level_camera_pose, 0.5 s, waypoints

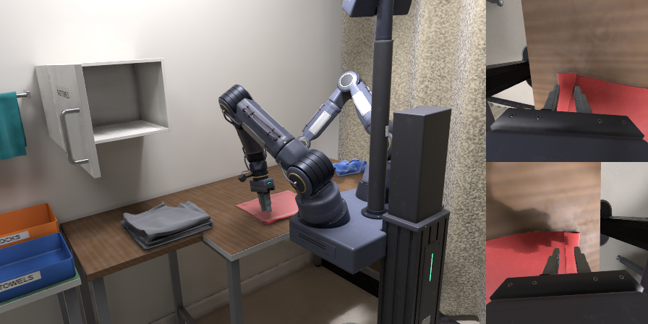R 265 608 1509, 14 97 -21, 51 -25 -82, 28. L 59 607 1381, 13 97 -22, -51 25 82, 28. Base. Camera 665, -2 28 96, 100 6 0
R566652627514597479551475418028 L515652595513597478449525582028 B500500500

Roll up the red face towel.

R570652621500600500552500414028 L519652590500600500448500585028
